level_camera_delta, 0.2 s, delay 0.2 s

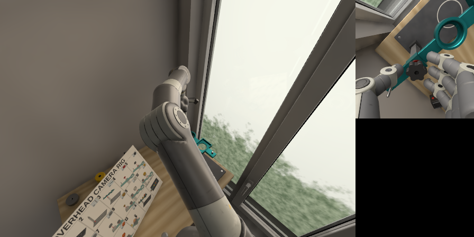R 10 571 648, 1 100 0, -7 0 -100, 48, tips 0 -34 176, 30 30 178, 0 37 179, -30 31 178. Base. Camera 832, 0 65 76, 100 0 0

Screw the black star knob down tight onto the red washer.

R497499499500399500502t500497500i500504500m500498499r500504500 B500500500
